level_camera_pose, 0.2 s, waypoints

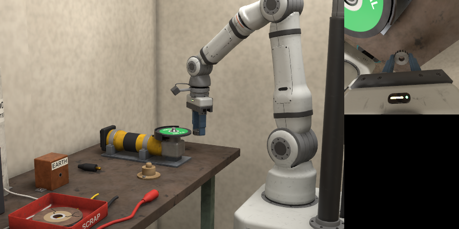R 92 391 1644, 0 100 1, -39 -1 92, 38. Camera 1313, 0 20 98, 100 0 0
R523598661500600501461499592038

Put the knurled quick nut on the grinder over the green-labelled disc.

R521585659500600500428500570000
